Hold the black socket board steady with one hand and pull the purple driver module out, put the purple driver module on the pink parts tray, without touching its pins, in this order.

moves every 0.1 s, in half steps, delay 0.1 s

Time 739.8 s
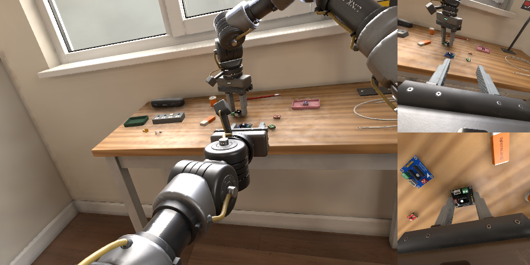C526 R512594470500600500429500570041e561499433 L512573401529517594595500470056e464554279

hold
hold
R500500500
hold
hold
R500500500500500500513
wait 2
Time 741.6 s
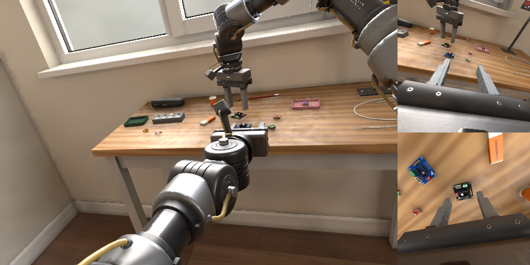C526 R512584470500600500429500570054e562493429 L512573401529517594595500470056e464554279

R500452500
R500476500
hold
hold
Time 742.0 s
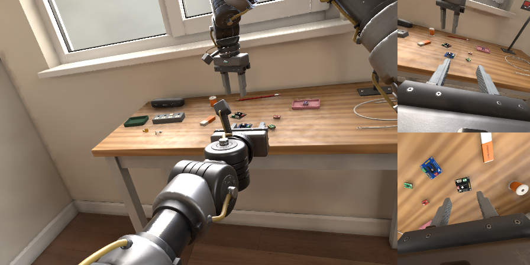C526 R512575470500600500429500570054e561490427 L512573401529517594595500470056e464554279

hold
hold
hold
hold
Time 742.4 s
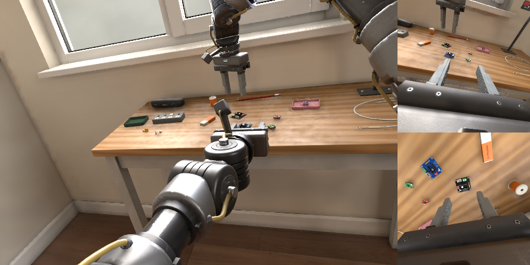C526 R512575470500600500429500570054e561490427 L512573401529517594595500470056e464554279

hold
hold
hold
hold
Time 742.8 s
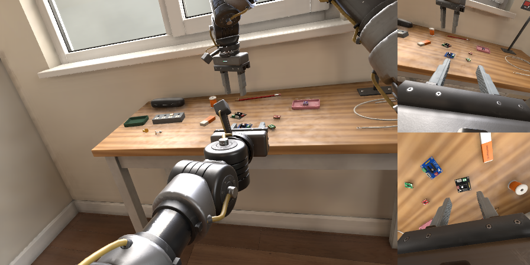C526 R512575470500600500429500570054e561490427 L512573401529517594595500470056e464554279

done
